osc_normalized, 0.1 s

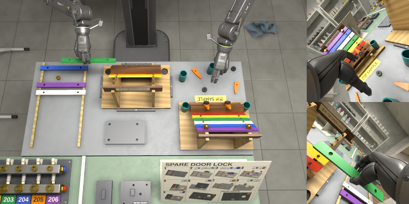R 469 -208 193, 35 -1 -94, 94 1 35, 21, tips 13 19 106, 18 52 105, 3 53 105, -8 34 55, -18 33 50. L 512 371 152, 10 0 -100, -98 20 -10, 81, tips 13 11 103, 20 -89 104, 6 -90 105, -8 -33 56, -18 -33 50. Base. Camera 1049 78 1246, -34 1 -94, 1 100 0

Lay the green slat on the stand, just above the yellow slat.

[-0.015, 0.147, 0.012, 0.002, -0.100, -0.001, 0.84, 0.000, 0.000, 0.000, 0.000, 0.000, 0.000, 0.000, 0.000, 0.000, 0.000, 0.000, 0.000, 0.000, 0.000, 0.000, 0.000, 0.000, 0.000, 0.000, 0.000, 0.000, -1.00, 0.000, 0.000, 0.000, 0.000, 0.000, 0.000, 0.000, 0.000, 0.000, 0.000, 0.000, 0.000, 0.000, 0.000, 0.000, 0.000, 0.000, 0.000]
